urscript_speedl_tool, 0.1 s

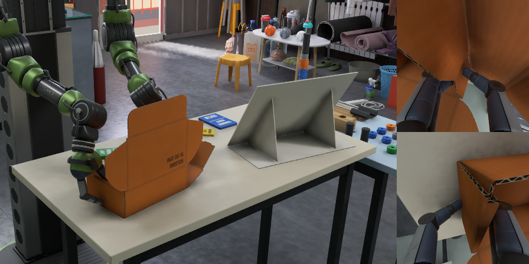R -238 731 1271, 36 93 -1, 62 -23 75, 4, tips 0 -8 143, 12 14 143, -12 13 146. L -53 712 1424, 14 78 -61, 81 27 52, 0, tips 0 6 144, 12 -8 147, -12 -6 146. Base. Camera 1555, 1 38 92, 100 -3 0

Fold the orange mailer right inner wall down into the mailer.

speedl(in_tool([0.009, 0.006, 0.019, 0.42, 0.05, -0.12]), a=5) # right
rq_move(255) # right
set_thumb([0.000, 0.000, 0.000]) # right
set_index([0.000, 0.000, 0.000]) # right
set_middle([0.000, 0.000, 0.000]) # right
speedl(in_tool([0.000, 0.000, 0.000, 0.00, 0.00, 0.00]), a=5) # left
rq_move(255) # left
set_thumb([0.000, 0.000, 0.000]) # left
set_index([0.000, 0.000, 0.000]) # left
set_middle([0.000, 0.000, 0.000]) # left
set_base([0.000, 0.000, 0.00])
